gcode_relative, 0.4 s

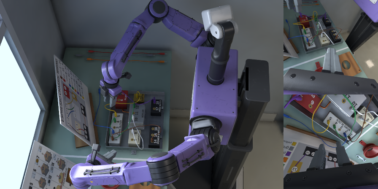R 500 17 203, 12 13 -98, -80 60 -2, 29. L 427 291 238, -35 -74 -57, -91 42 0, 0. Base. Camera 164 906 1624, 11 -55 -83, -99 -15 -3

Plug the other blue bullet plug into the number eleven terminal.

T1 G91 G1 X48.9 Y-38.9 Z-5.0 A-14.5 B9.2 C15.2 S29.3
T2 G91 G1 X0.0 Y0.0 Z0.0 A0.0 B0.0 C0.0 S0.5
